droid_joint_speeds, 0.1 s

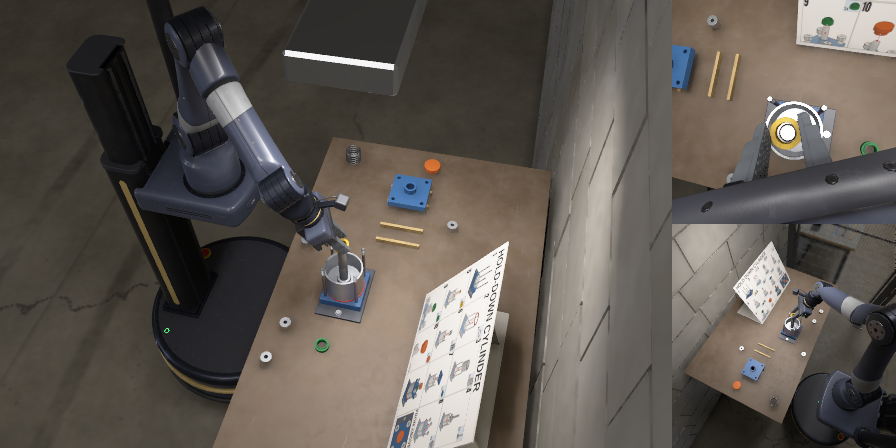R joints 41 27 90 33 55 96, 479 -228 202, 44 21 -87, 44 -90 0, 30. Torso joints 532. Base. Camera 755 -1036 1345, -21 58 -78, 96 27 -5

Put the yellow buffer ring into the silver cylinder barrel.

[0.00, 0.07, 0.09, 0.06, -0.14, -0.11, 0.84, 0.000, 0.000, 0.000, 0.00]
